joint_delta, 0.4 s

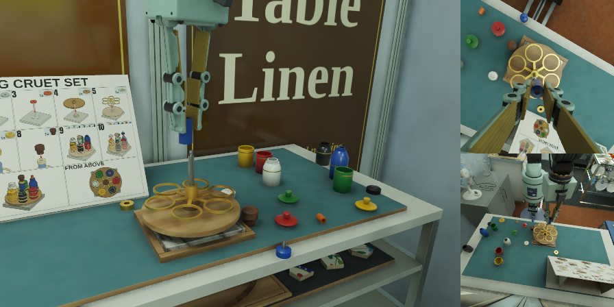R joints -16 32 98 1 49 -5, 774 220 235, 1 2 -100, -34 94 1, 25. Torso joints 161. Camera 174 451 381, 83 -45 -32, -47 -88 3

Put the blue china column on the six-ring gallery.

R503502503490504504496
